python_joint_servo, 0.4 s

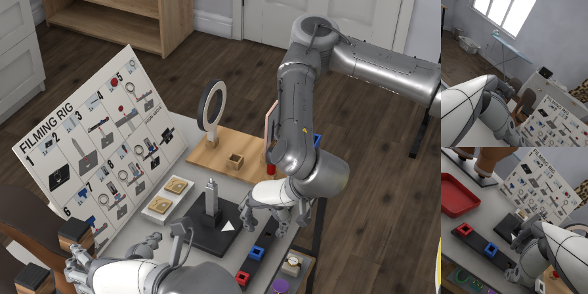R joints 94 31 -80 117 -119 100 -72, 477 -6 53, -1 -10 -100, 99 -10 0, 43, tips 14 21 134, 25 81 136, 7 81 135, -11 43 71. L joints 23 84 5 104 -91 51 -97, 618 348 330, 45 -78 -43, -83 -54 12, 104, tips 9 10 133, 25 -112 135, 6 -113 135, -11 -113 131. Torso joints 526. Base. Camera 249 893 1072, 26 -71 -65, -94 -34 0
right.servo_j([1.633, 0.538, -1.404, 2.048, -2.082, 1.737, -1.255])
right.gripper.move(0.043)
right.move_thumb(0.014, 0.021, 0.134)
right.move_index(0.025, 0.081, 0.136)
right.move_middle(0.007, 0.081, 0.135)
right.move_ring(-0.011, 0.043, 0.071)
left.servo_j([0.400, 1.466, 0.082, 1.808, -1.582, 0.892, -1.686])
left.gripper.move(0.104)
left.move_thumb(0.009, 0.010, 0.133)
left.move_index(0.025, -0.112, 0.135)
left.move_middle(0.006, -0.113, 0.135)
left.move_ring(-0.011, -0.113, 0.131)
torso.move(0.526)
base.move(0.000, 0.000, 0.000)

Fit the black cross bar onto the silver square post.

right.servo_j([1.593, 0.521, -1.442, 2.048, -2.137, 1.720, -1.233])
right.gripper.move(0.035)
right.move_thumb(0.015, 0.027, 0.134)
right.move_index(0.025, 0.075, 0.136)
right.move_middle(0.007, 0.076, 0.135)
right.move_ring(-0.011, 0.044, 0.071)
left.servo_j([0.399, 1.466, 0.083, 1.808, -1.582, 0.891, -1.686])
